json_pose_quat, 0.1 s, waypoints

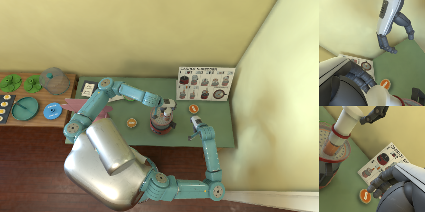R 455 -250 302, 0 0 -100, 77 64 0, 50, tips 15 14 125, 21 79 125, 4 79 126. L 441 -69 370, 1 2 -100, -76 65 1, 43, tips 15 -15 125, 21 -74 125, 4 -73 126. Base. Camera 27 -257 1468, 34 21 -92, 52 -85 0
{"right": {"position": [0.455, -0.250, 0.302], "rotation": [0.001, 0.425, 0.905, 0.001], "gripper": 0.050, "thumb": [0.015, 0.014, 0.125], "index": [0.021, 0.079, 0.125], "middle": [0.004, 0.079, 0.126]}, "left": {"position": [0.441, -0.069, 0.370], "rotation": [0.008, -0.420, 0.908, 0.009], "gripper": 0.043, "thumb": [0.015, -0.015, 0.125], "index": [0.021, -0.074, 0.125], "middle": [0.004, -0.073, 0.126]}, "base": [0.000, 0.000, 0.000]}

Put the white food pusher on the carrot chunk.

{"right": {"thumb": [0.016, 0.014, 0.125], "middle": [0.004, 0.079, 0.125]}, "left": {"gripper": 0.029, "thumb": [0.015, -0.019, 0.125], "index": [0.021, -0.072, 0.125], "middle": [0.004, -0.071, 0.126]}}
